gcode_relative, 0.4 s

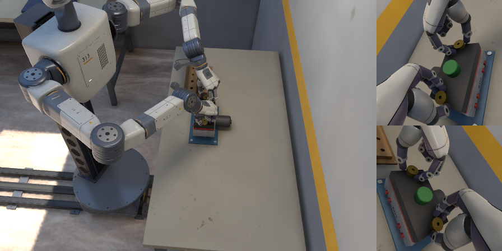R 543 95 105, 0 -1 -100, 52 85 -1, 25, tips 13 26 124, 23 66 125, 6 66 125, -10 43 56, -22 42 51. L 493 217 104, -1 0 -100, -92 38 1, 25, tips 18 -27 124, 24 -65 125, 6 -68 125, -10 -43 56, -22 -42 51. Base. Camera 877 -721 1144, -28 57 -77, 89 45 0

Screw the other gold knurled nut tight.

T1 G91 G1 X0.0 Y-0.3 Z0.4 A0.0 B-0.1 C32.7 S23.7
T1 M100 (thumb) -0.6 1.1 -0.8
T2 G91 G1 X0.4 Y0.3 Z0.1 A-0.3 B-0.4 C32.8 S24.6
T2 M100 (middle) 0.0 1.2 -0.1
